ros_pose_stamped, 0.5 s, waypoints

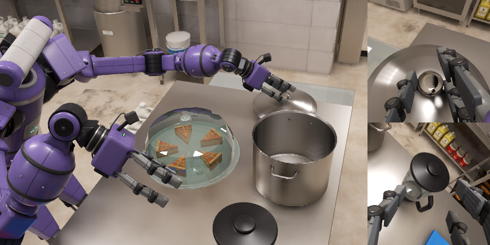R 744 -240 335, 78 14 -61, 42 -84 35, 74. L 850 510 99, 74 28 -60, 50 -83 23, 38. Camera 1082 -764 980, -37 70 -62, 91 39 -10
right_pose: {position: {x: 0.7437, y: -0.2399, z: 0.3351}, orientation: {x: 0.853, y: 0.276, z: 0.439, w: 0.061}}
right_gripper: {position: 0.0736}
left_pose: {position: {x: 0.8501, y: 0.5102, z: 0.0987}, orientation: {x: -0.848, y: -0.287, z: -0.445, w: 0.017}}
left_gripper: {position: 0.0385}

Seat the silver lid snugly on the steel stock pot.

right_pose: {position: {x: 0.7425, y: -0.2405, z: 0.3356}, orientation: {x: 0.853, y: 0.276, z: 0.439, w: 0.061}}
left_pose: {position: {x: 0.8530, y: 0.4696, z: 0.2409}, orientation: {x: -0.868, y: -0.215, z: -0.448, w: -0.018}}
left_gripper: {position: 0.0251}
